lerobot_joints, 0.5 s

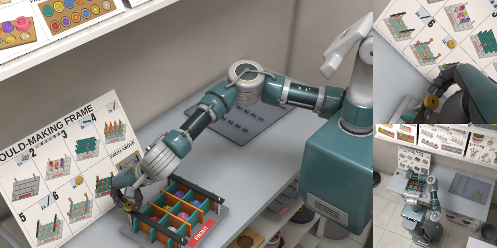R joints 98 -22 -103 73 64 -76 91, 475 323 95, 0 -1 -100, 99 17 0, 27, tips 14 26 123, 24 68 125, 6 68 124, -10 41 57, -22 41 52. Torso joints 669. Base. Camera -220 868 1034, 53 -59 -61, -75 -66 -1
{"j1.pos": 97.7, "j2.pos": -21.7, "j3.pos": -102.6, "j4.pos": 72.9, "j5.pos": 63.7, "j6.pos": -76.2, "j7.pos": 91.3, "grip.pos": 28, "thumb_x.pos": 13.7, "thumb_y.pos": 26.3, "thumb_z.pos": 123.3, "index_x.pos": 24.0, "index_y.pos": 68.1, "index_z.pos": 124.7, "middle_x.pos": 5.7, "middle_y.pos": 68.1, "middle_z.pos": 124.3, "ring_x.pos": -9.9, "ring_y.pos": 40.8, "ring_z.pos": 57.1, "little_x.pos": -22.2, "little_y.pos": 40.9, "little_z.pos": 51.8, "t1.pos": 668.9, "forward.pos": 0.0, "left.pos": 0.0, "turn_left.pos": 0.0}

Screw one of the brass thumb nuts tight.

{"j1.pos": 95.9, "j2.pos": -13.7, "j3.pos": -100.7, "j4.pos": 78.5, "j5.pos": 64.5, "j6.pos": -61.0, "j7.pos": 65.7, "grip.pos": 40, "thumb_x.pos": 14.5, "thumb_y.pos": 19.2, "thumb_z.pos": 123.9, "index_x.pos": 23.6, "index_y.pos": 73.8, "index_z.pos": 125.8, "middle_x.pos": 5.7, "middle_y.pos": 73.1, "middle_z.pos": 124.7, "ring_x.pos": -9.9, "ring_y.pos": 39.8, "ring_z.pos": 63.2, "little_x.pos": -20.8, "little_y.pos": 38.9, "little_z.pos": 56.5, "t1.pos": 668.8, "forward.pos": -0.2, "left.pos": -0.2, "turn_left.pos": 0.0}
